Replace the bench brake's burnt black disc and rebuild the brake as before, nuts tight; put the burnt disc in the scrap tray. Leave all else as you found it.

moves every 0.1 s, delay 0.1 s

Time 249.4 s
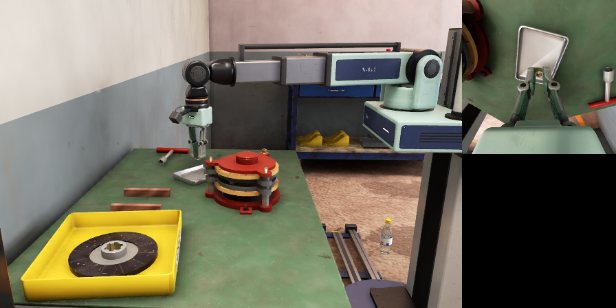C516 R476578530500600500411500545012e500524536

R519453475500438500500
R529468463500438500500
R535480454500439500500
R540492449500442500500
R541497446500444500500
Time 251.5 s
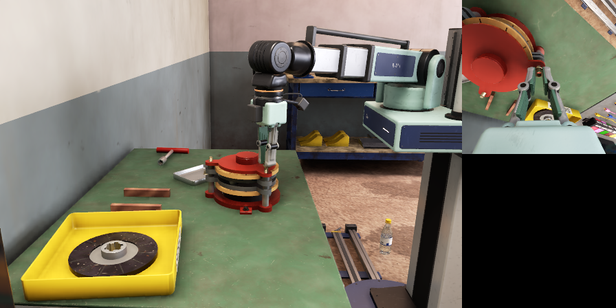C516 R520568472500600500550500413012e540513488

R499504501
R499506500
R500506500
R500506500
R500506500
hold
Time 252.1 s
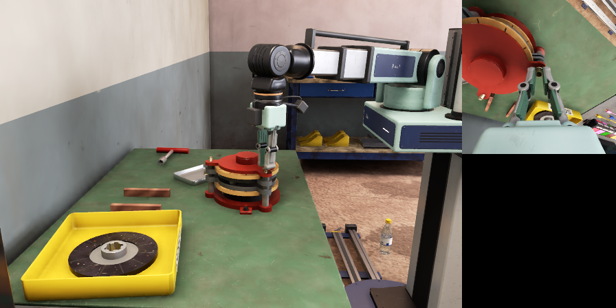C516 R520570472500600500550500413012e539515488

hold
hold
R500501500500523500500
R500501500500546500500
R500501500500565500500
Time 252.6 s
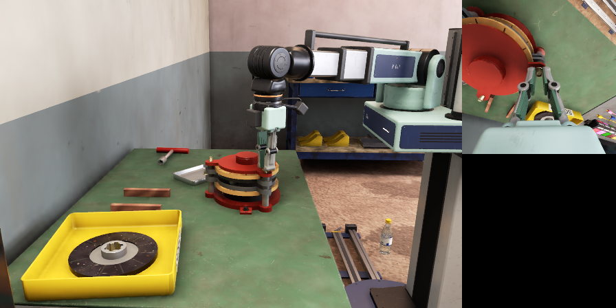C516 R520571472500600500546500411012e539515488

R500501500500570500500
R500501500500570500500
R500501500500570500500
R500501500500570500500
R500501500500571500500
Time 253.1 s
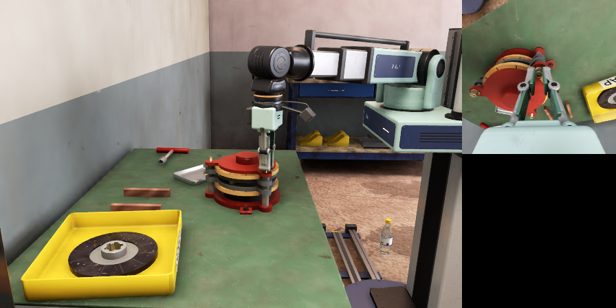C516 R520571472500600500442500418012e539515488

R500501500500571500500
R500501500500571500500
R501501500500571500500
R501501500500571500500
R501501500500570500500
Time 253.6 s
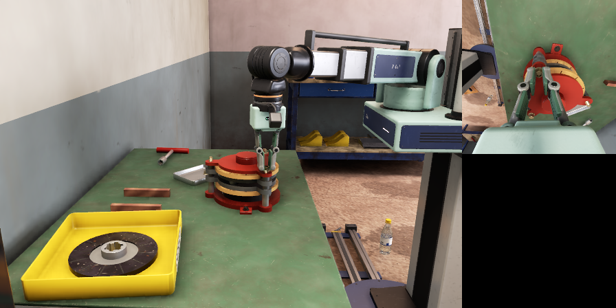C516 R520571472500600500400500499012e539515488

R501501500500570500500
R501501500500570500500
R501501500500571500500
R501501500500571500500
R501501500500571500500
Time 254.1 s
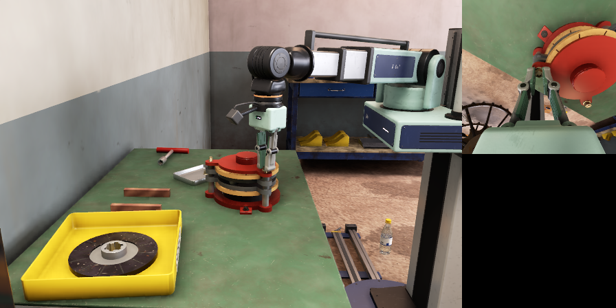C516 R520571472500600500448500586012e539515488

R501501500500571500500
R501501500500571500500
R501501500500570500500
R501501500500570500500
R501501500500570500500
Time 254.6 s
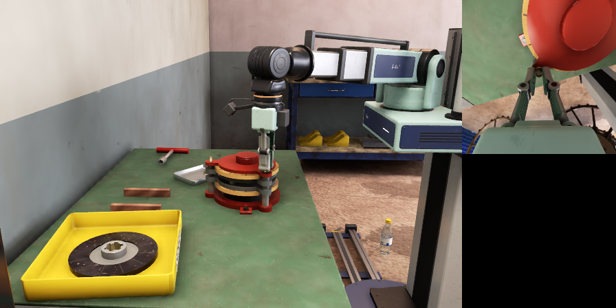C516 R520571472500600500557500582012e539516488

R501501500500571500500
R501501500500571500500
R501501500500569500500
R501501500500556500500
R501501500500541500500
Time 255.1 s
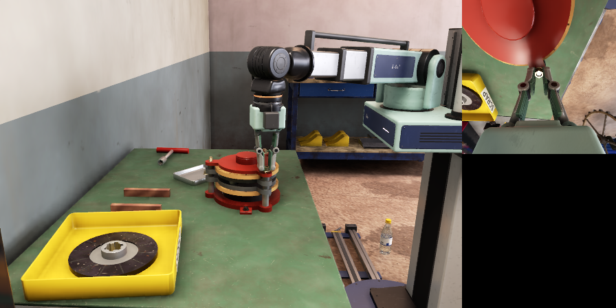C516 R520571472500600500600500503012e539516488

R501501500500523500500
R501501500500511500511
hold
hold
hold
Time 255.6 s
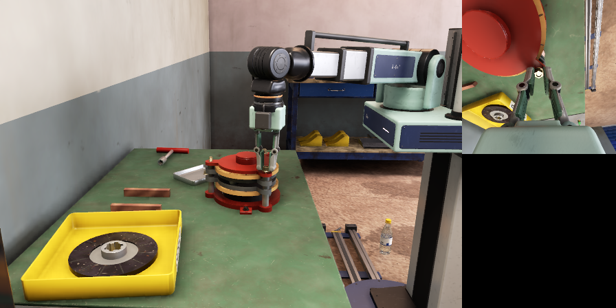C516 R520571472500600500594500466023e539516488

R499499500500496500500
R499499500500477500500
R500500500500454500500
R500500500500437500500
R500500500500431500500
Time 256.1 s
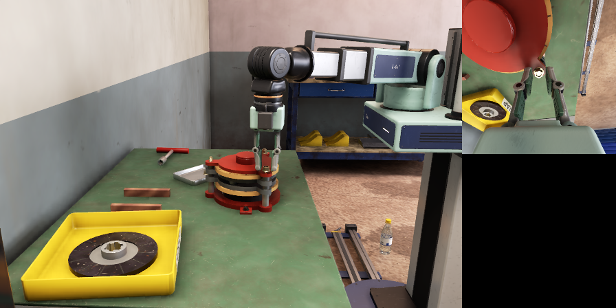C516 R520571472500600500599500487024e539516488

R500500500500430500500
R500500500500430500500
R500500500500430500500
R500500500500429500500
R500500500500429500500
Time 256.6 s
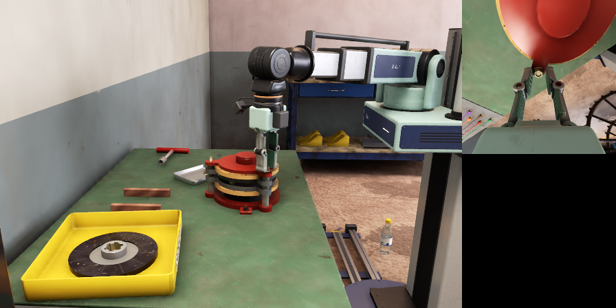C516 R520571472500600500562500578024e539516488

R500500500500429500500
R500500500500430500500
R500500500500430500500
R500500500500430500500
R500500500500429500500
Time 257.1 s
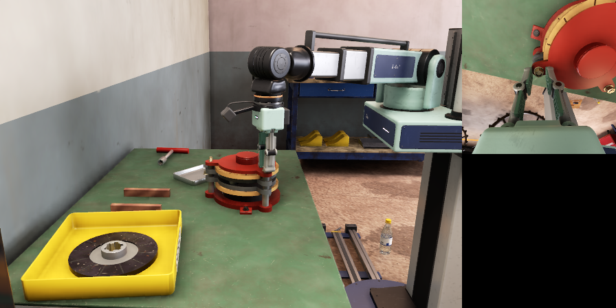C516 R520571472500600500464500593024e539516488

R500500500500429500500
R500500500500429500500
R500500500500429500500
R500500500500429500500
R500500500500430500500
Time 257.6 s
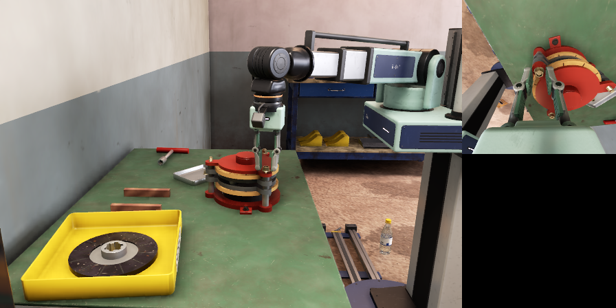C516 R520571472500600500401500516024e539516488

R500500500500430501500
R500500500500430501500
R500500500500429501500
R500500500500429500500
R500500500500429500500
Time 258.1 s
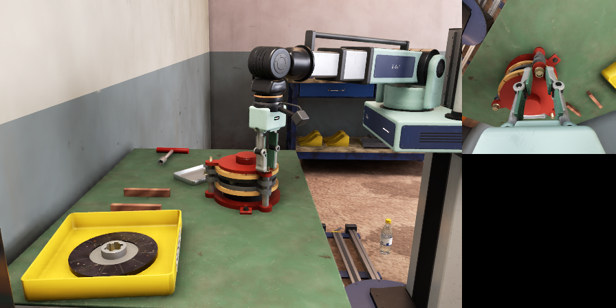C516 R520571472500600500437500423024e539516488

R500500500500430500500
R500500500500432500500
R500500500500444500500
R500500500500458500500
R500500500500476500500
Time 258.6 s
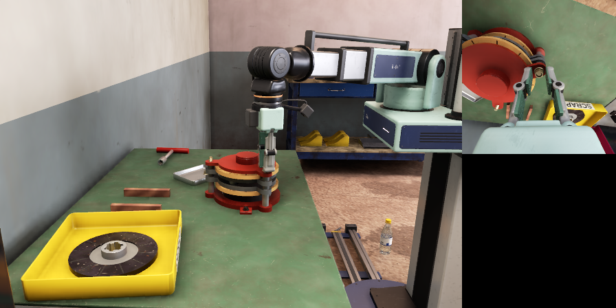C516 R520571472500600500531500405024e539516488

hold
hold
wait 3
R500500499500500500476
hold
hold
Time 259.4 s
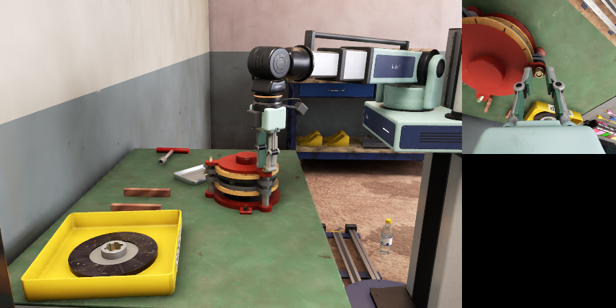C516 R520571472500600500550500413024e539516488

hold
hold
hold
R500500500500504500500
R500500500500523500500
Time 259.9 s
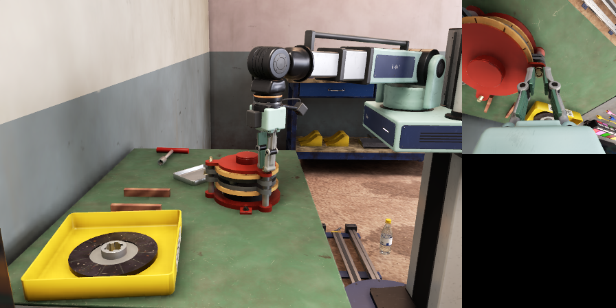C516 R520571472500600500550500413014e539516488

R500501500500546500500
R500501500500563500500
R500501500500569500500
R500501500500570500500
R500501500500570500500
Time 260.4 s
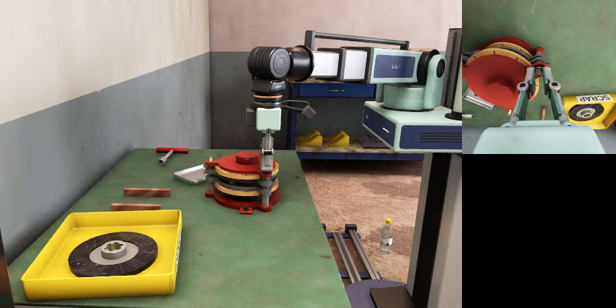C516 R520571472500600500490500401014e539516488

R500501500500570500500
R500501500500571500500
R500501500500571500500
R500501500500571500500
R500501500500570500500
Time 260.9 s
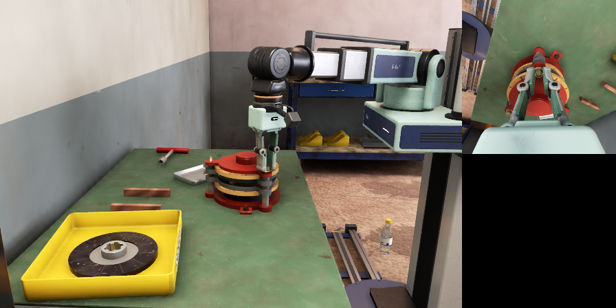C516 R520571472500600500409500458014e539516488

R500501500500570500500
R500501500500571500500
R500501500500571500500
R500501500500571500500
R500501500500570500500
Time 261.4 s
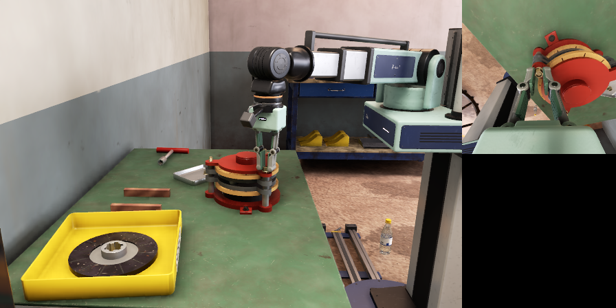C516 R520571472500600500418500558014e539516488

R500501500500571500500
R500501500500571500500
R500501500500571500500
R500501500500570500500
R500501500500570500500
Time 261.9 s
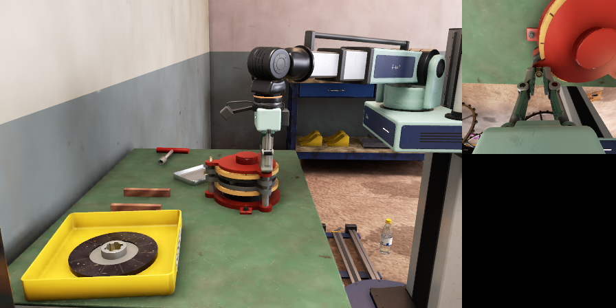C516 R520571472500600500509500600014e539516488

R500501500500571500500
R500501500500571500500
R500501500500571500500
R500501500500570500500
R500501500500568500500
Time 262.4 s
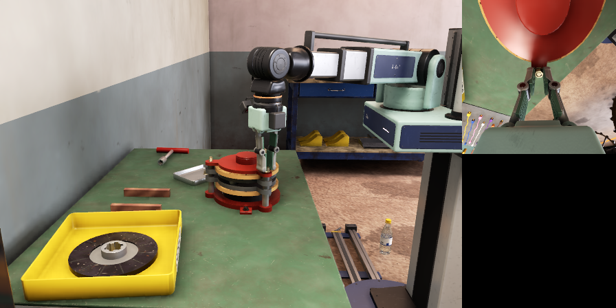C516 R520571472500600500590500543014e539516488

R500501500500557500500
R500501500500542500500
R500500500500524500500
R500500500500510500510
hold
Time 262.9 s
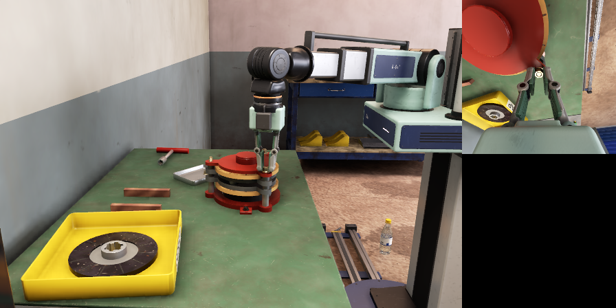C516 R520571472500600500595500468014e539516488

hold
R500500500500500500500
R500500500500496500500
R500500500500477500500
R500500499500455500500
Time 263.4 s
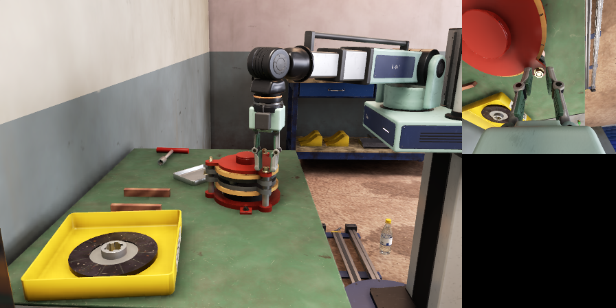C516 R520571472500600500594500467024e539516488

R500500499500438500500
R500500500500431500500
R500500500500430500500
R500500500500429500500
R500500500500430500500
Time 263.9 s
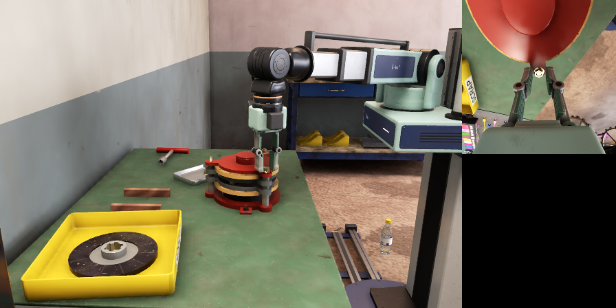C516 R520571472500600500583500555024e539516488

R500500500500429500500
R500500500500430500500
R500500500500429500500
R500500500500429500500
R500500500500429500500
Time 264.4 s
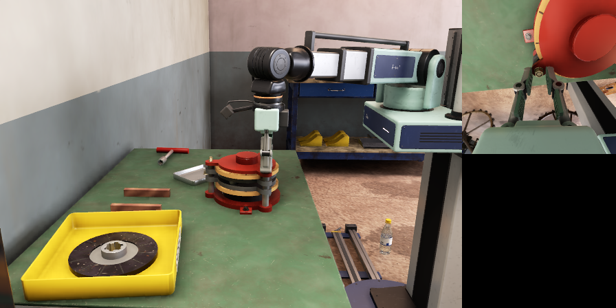C516 R520571472500600500505500600024e539516488

R500500500500430500500
R500501500500430500500
R500501500500430500500
R500500500500429500500
R500500500500429500500
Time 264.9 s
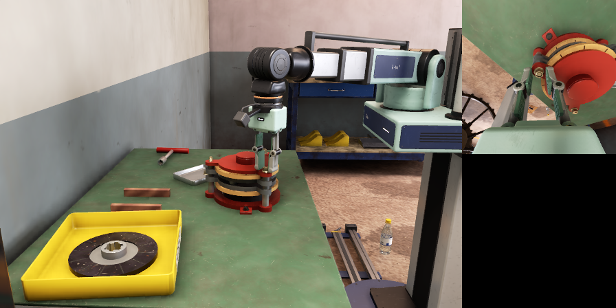C516 R520571472500600500416500555024e539516488

R500500500500429500500
R500500500500429500500
R500500500500430500500
R500500500500430500500
R500500500500430500500
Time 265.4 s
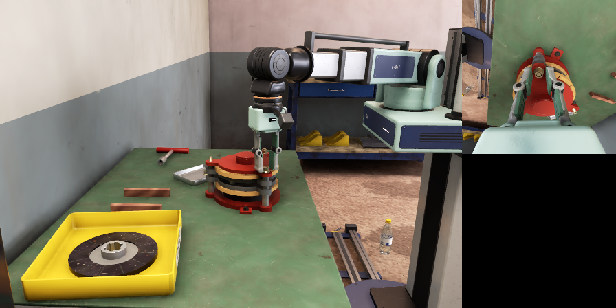C516 R520571472500600500411500455024e539516488

R500500500500429500500
R500500500500429500500
R500500500500429501500
R500500500500432500500
R500500500500444500500
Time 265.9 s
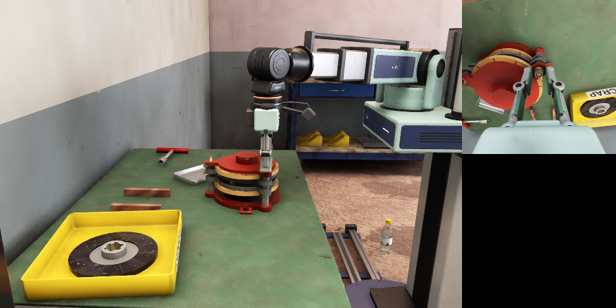C516 R520571472500600500494500400024e539516488

R500500500500459500500
R500500500500476500500
hold
hold
hold
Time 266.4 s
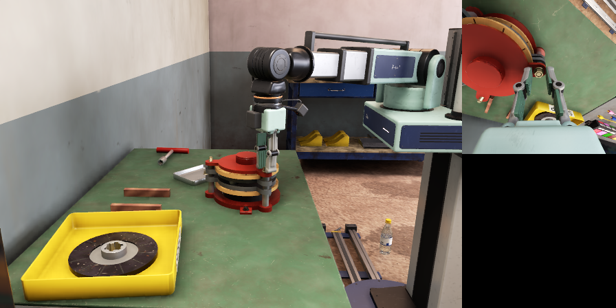C516 R520571472500600500550500413024e539516488

hold
R500500500500500500476
hold
hold
hold
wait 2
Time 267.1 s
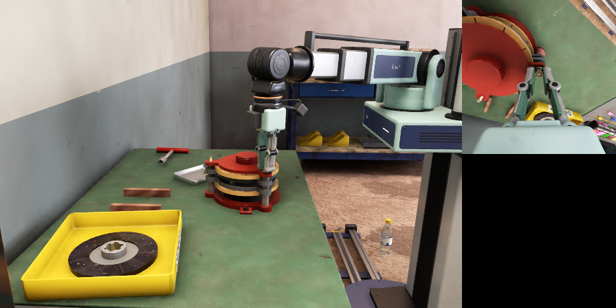C516 R520571472500600500550500414014e539516488

R500500500500513500500
R500500500500535500500
R500500500499556500500
R500500500500566500500
R500500500500569500500
